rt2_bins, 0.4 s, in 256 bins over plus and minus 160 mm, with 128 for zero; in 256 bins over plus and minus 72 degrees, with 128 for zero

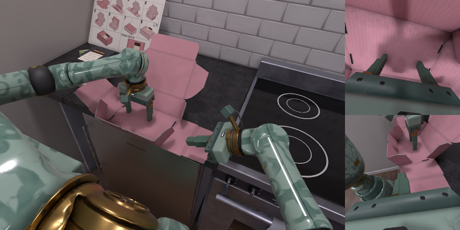R 425 -229 70, 4 87 -49, 100 -4 1, 0. L 508 2 15, 1 0 -100, 5 100 0, 80. Base. Camera 33 -332 548, 67 29 -68, 42 -91 3

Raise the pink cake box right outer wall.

0 119 69 105 109 129 128 255 128 128 128 128 128 128 70 128 128 128
